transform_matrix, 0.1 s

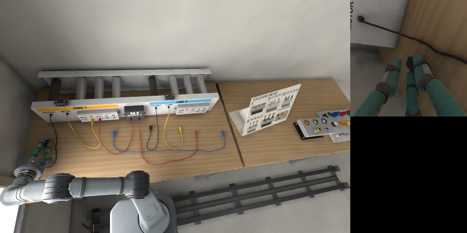R 500 535 34, 87 1 -48, -23 -87 -44, 25. Base. Camera 132 42 1004, 42 -22 -88, -17 -97 16
matrix: 0.426 -0.232 0.875 0.500 -0.499 -0.867 0.013 0.535 0.755 -0.442 -0.485 0.034; gripper: 0.025
base: 0.000 0.000 0.000

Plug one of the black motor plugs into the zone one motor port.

matrix: 0.425 -0.232 0.875 0.501 -0.500 -0.866 0.013 0.511 0.755 -0.443 -0.483 0.058; gripper: 0.000
